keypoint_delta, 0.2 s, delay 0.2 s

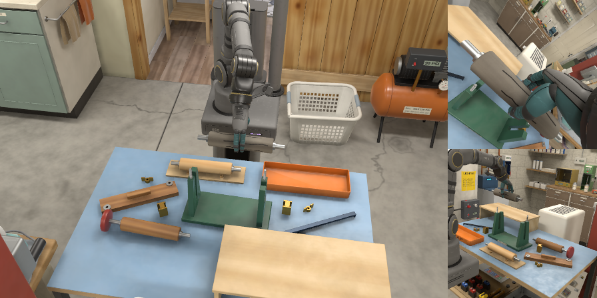R 47 868 956, 0 100 0, -19 0 -98, 35, tips 13 15 104, 20 63 105, 5 63 105. Base. Camera 2024, 0 68 73, 100 0 0

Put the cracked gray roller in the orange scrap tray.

R611517554496500487503500517t501518496i499490498m500490497 B500500500
